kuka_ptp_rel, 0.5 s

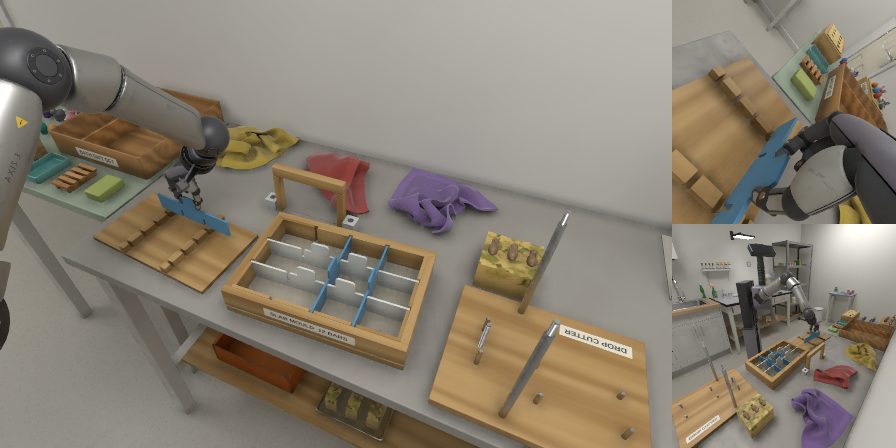R joints 129 17 -33 87 -112 58 53, 496 -343 94, 0 0 -100, 69 73 0, 20, tips 13 16 104, 12 60 105, 5 37 60, -9 34 53. Torso joints 766. Base. Camera -239 -484 651, 71 -17 -68, -25 -97 -2

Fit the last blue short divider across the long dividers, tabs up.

PTP_REL {A1 11.07, A2 -2.03, A3 -9.30, A4 10.02, A5 2.08, A6 -2.69, A7 7.41}
GRIP(4.6)
SET_thumb({thumb_x -0.2, thumb_y -1.2, thumb_z 0.0})
SET_middle({middle_x 0.1, middle_y 0.1, middle_z -4.4})
SET_ring({ring_x 0.0, ring_y 0.1, ring_z -3.7})
